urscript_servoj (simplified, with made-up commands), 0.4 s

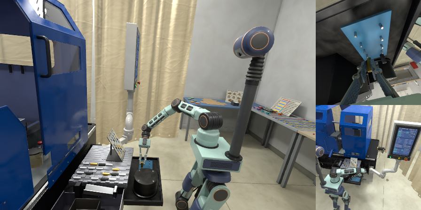R joints 68 87 39 74 -14 61 50, 429 -181 748, 1 71 -70, -100 1 0, 17. Torso joints 429. Base. Camera 375 886 1514, -2 -96 -26, -100 0 9
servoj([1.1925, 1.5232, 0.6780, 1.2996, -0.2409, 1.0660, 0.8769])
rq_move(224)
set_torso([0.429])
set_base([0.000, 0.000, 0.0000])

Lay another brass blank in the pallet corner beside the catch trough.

servoj([1.2162, 1.3602, 0.7051, 1.5016, -0.2765, 0.9559, 0.8421])
rq_move(255)
set_base([0.000, 0.000, 0.0001])
